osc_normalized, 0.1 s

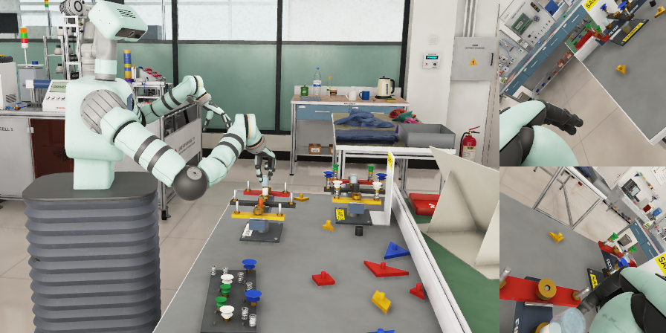R 520 -85 964, 1 1 -100, 83 56 2, 13, tips 13 20 104, 13 54 105, 6 37 53. L 400 412 1038, 0 0 -100, -98 17 0, 81, tips 13 10 103, 18 -89 104, 3 -90 105. Base. Camera 252 -1683 1382, 13 96 -23, 99 -13 1

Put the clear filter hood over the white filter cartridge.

[0.003, -0.001, -0.010, -0.008, 0.021, 0.000, 0.99, 0.000, 0.000, 0.000, 0.000, 0.000, 0.000, 0.000, 0.000, 0.000, 0.000, 0.000, 0.000, 0.000, 0.000, 0.000, -1.00, 0.000, 0.000, 0.000, 0.000, 0.000, 0.000, 0.000, 0.000, 0.000, 0.000, 0.000, 0.000]
